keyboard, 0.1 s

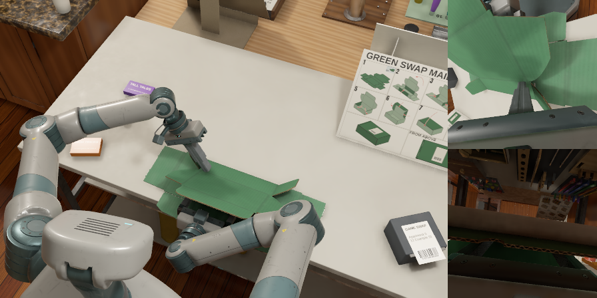R -29 1282 751, 39 21 90, -92 0 39, 128. L -72 1251 822, 44 86 -27, -82 50 27, 0. Base. Camera 1299, -1 82 58, 100 1 0

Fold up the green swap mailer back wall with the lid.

-
